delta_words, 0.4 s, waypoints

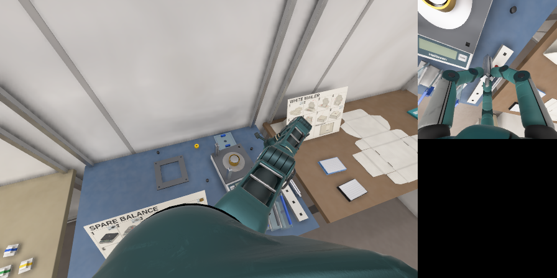R 298 710 400, 9 99 7, 95 -10 29, 16, tips 0 -17 151, 14 8 150, -14 8 151. Base. Camera 875, 0 81 59, 100 0 0

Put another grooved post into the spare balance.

R left 13 down 11 away 17 tipaway 2 ccw 29 tipright 5 close 15t500510495i487495493m515491491 B500500500
